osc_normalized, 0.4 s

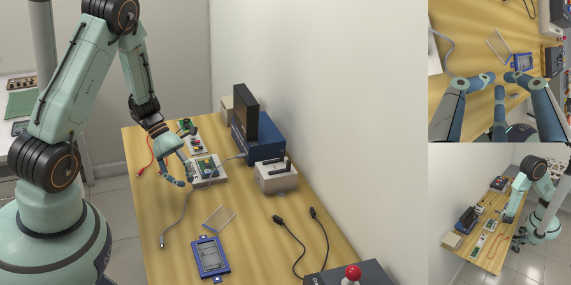R 268 196 97, 49 -54 -68, -37 -84 40, 17, tips 0 -17 147, 14 8 146, -14 8 146. Base. Camera 386 -784 920, -3 82 -58, 100 2 -3

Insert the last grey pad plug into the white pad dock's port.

[-0.288, -0.424, -0.121, -0.043, 0.103, -0.603, 0.76, 0.000, 0.000, 0.000, 0.000, 0.000, 0.000, 0.000, 0.000, 0.000, 0.000, 0.000, 0.000]
